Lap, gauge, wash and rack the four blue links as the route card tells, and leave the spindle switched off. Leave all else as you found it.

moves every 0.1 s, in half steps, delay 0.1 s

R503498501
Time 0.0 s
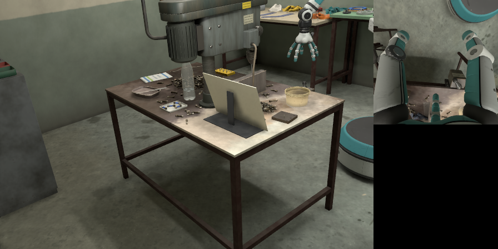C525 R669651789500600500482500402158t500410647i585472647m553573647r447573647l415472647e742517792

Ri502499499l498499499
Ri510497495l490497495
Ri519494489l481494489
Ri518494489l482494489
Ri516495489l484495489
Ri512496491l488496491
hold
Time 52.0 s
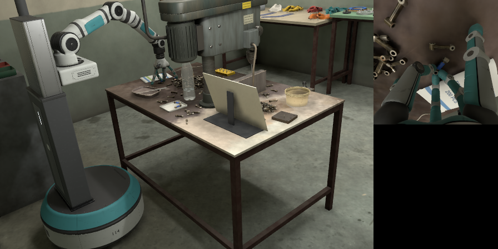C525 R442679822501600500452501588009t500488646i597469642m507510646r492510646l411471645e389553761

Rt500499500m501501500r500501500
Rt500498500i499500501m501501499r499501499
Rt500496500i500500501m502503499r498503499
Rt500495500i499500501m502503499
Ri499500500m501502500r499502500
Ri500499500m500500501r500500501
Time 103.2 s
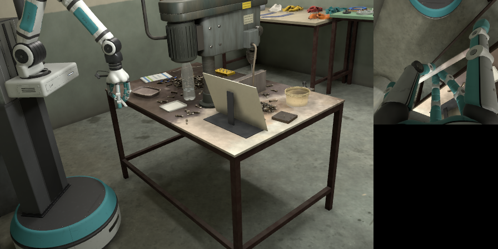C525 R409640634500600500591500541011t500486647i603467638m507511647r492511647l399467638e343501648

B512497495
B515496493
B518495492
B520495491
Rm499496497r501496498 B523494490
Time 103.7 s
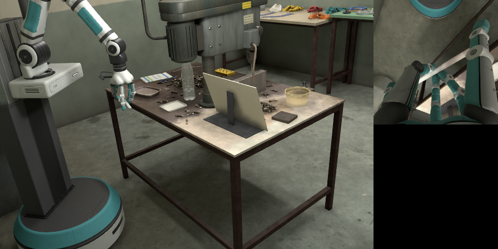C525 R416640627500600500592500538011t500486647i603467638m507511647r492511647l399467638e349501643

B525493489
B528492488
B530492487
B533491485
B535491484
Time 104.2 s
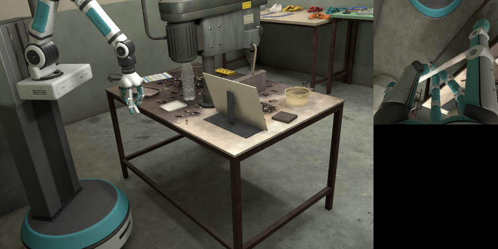C525 R428640614500600500594500534011t500486647i603467638m507510646r492510647l399467638e362501634

B537490484
B539489483
B541488482
B543488481
B545488480
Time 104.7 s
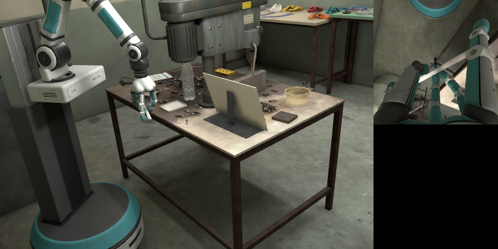C525 R442640596500600500596500528011t500486647i603467638m507510646r492510647l399467638e379501619

B547487479
Rm499497499 B549486478
B550486478
B551486477
B552485476
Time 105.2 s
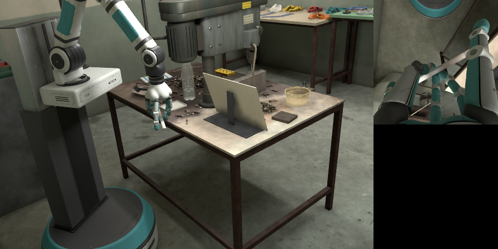C525 R463640568500600500598500520011t500486647i603467638m508511647r492510647l399467638e399501598

B554485476
B555485476
B556484475
B557484475
B557484475
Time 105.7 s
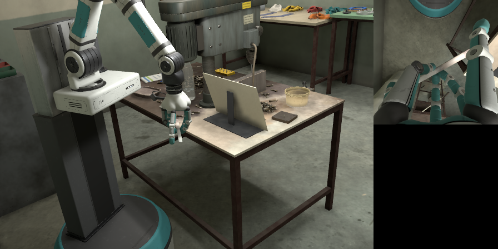C525 R481640537500600500599500510011t500486647i603467638m508511647r492510647l399467638e420501573

B558484474
B558483474
B558483474
B559484474
B559484474
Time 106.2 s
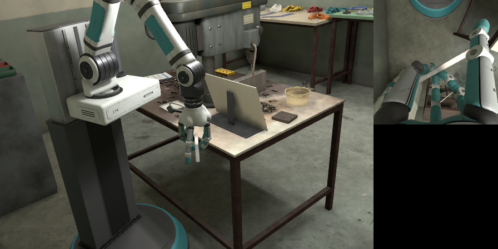C525 R497640502500600500600500500011t500486647i603467638m508511647r492510647l399467638e440501544

B559483474
B558483474
Rm500496499 B558484474
B557484475
B557484475
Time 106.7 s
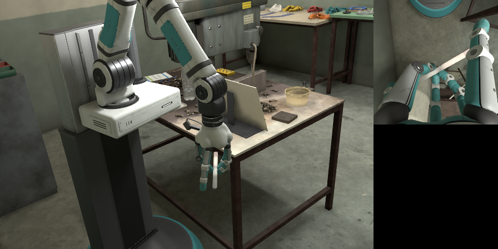C525 R508640469500600500600500491011t500486647i603467638m508511647r492510647l399467638e457501513

B556484475
B555484475
B554485476
B553485477
B552486477
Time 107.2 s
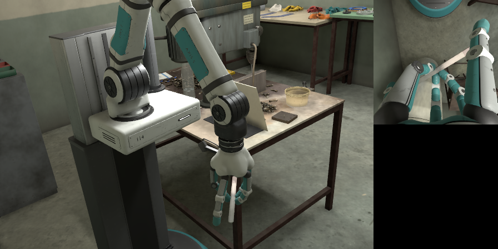C525 R517640429500600500598500481011t500486647i603467638m508510647r492511647l399467638e470501482

B550486478
B548486478
B547487479
B546488480
B544488481
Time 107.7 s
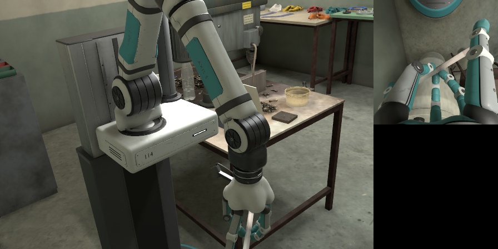C525 R522640398500600500596500473011t500486647i603467638m508510647r492511647l399467638e480501453

B542488481
B540489482
B537490483
Rm498496498r502496498 B535490484
R496498501 B533491486
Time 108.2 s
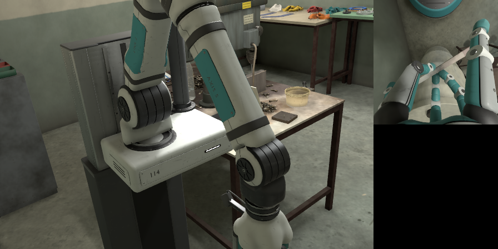C525 R524640371500600500594500466011t500486647i603467638m508510647r492511647l399467638e485501429

B531492487
B529492487
B526493488
B523494490
B521495491
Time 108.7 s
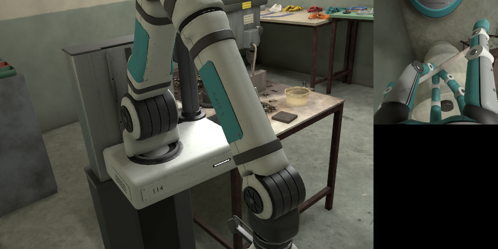C525 R524640352500600500592500461011t500486647i603467638m508510647r493510647l399467638e488501411

B518495492
B515496493
B513496494
B510497496
B507498497
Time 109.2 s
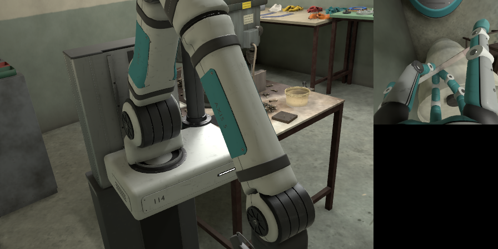C525 R523640342500600500591500459011t500486647i603467638m508510647r493510647l399467638e490501401

B504499498
B502500498
B500504494
B499510486
B499516475
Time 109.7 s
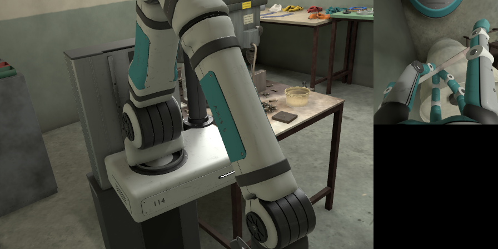C525 R522640339500600500590500457011t500486647i603467638m508510647r493510647l399467638e490501399

B499523465
B499529456
B498535447
B498539439
B499543433
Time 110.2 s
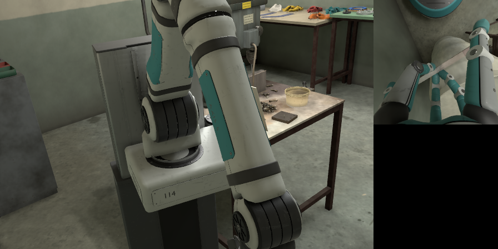C525 R518640339500600500582500443011t500486647i603467638m508510647r493510647l399467638e495501402

B499546429
B499549425
B499550422
B499550422
Rt500504498r501496498 B499550423
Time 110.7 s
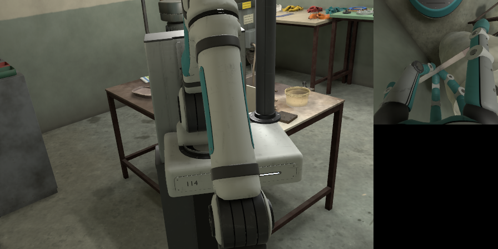C525 R509640340500600500563500422011t500486647i603467638m508510647r493510647l399467638e505501407

B499549425
B499546428
B499543433
B499539439
B498534446
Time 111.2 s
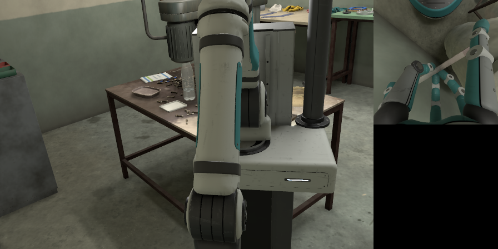C525 R501640343500600500539500408011t500485647i603467638m508510647r492510647l399467638e516501409

B498529455
B499523464
B499517474
B499510484
hold
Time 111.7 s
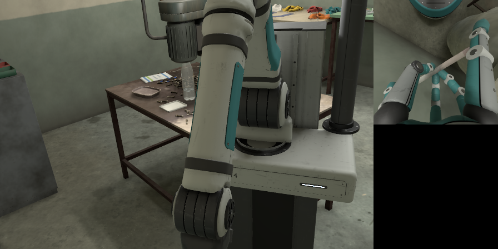C525 R498640345500600500526500403011t500485647i603467638m508510647r492510647l399467638e522501408

B500501499
B500501499
B500502496
B500503495
B500505494
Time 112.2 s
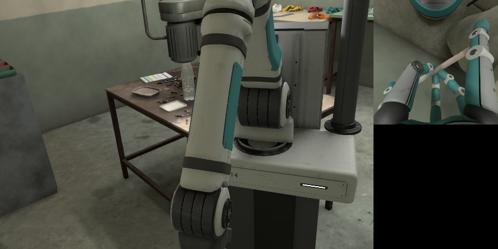C525 R497640346500600500525500403011t500485647i603467638m508510647r492510647l399467638e523501408

B499506492
B499506491
B499506490
B500507489
B500508488
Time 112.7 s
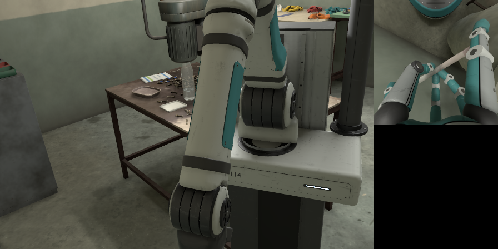C525 R497640347500600500521500402011t500485647i603467638m508510647r492510647l399467638e524501408

B499508487
B499509486
B499510485
B499510484
B499510484
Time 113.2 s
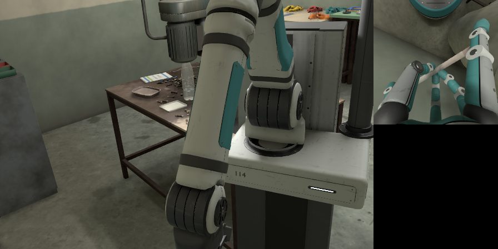C525 R495640348500600500516500401011t500485647i603467638m508510647r492510647l399467638e526501408

B500510484
B500510484
B499511484
B499511484
Rm499496498r500496498 B499510484
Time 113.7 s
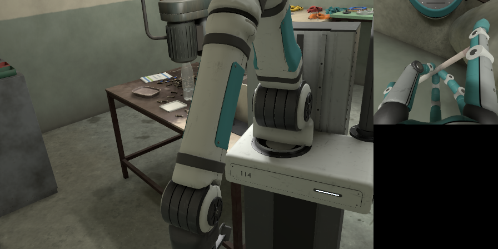C525 R494640349500600500510500401011t500485647i603467638m508510647r492510647l399467638e528501407

B499510484
B499510484
B499510485
B499509486
B500509486
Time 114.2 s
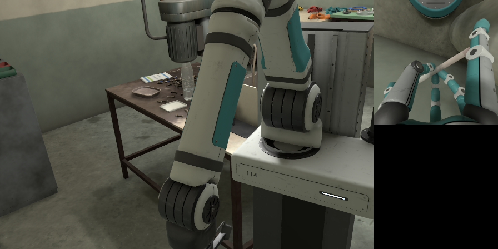C525 R493640350500600500504500400011t500485647i603467638m508510647r492510647l399467638e531501406

B500508487
B499507488
B499507490
B499507491
B500506491
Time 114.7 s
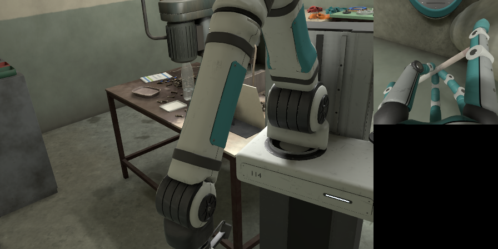C525 R492640352500600500499500400011t500485647i603467638m508510647r492510647l399467638e532501406

B500504492
B500503494
B500503496
B500502497
hold
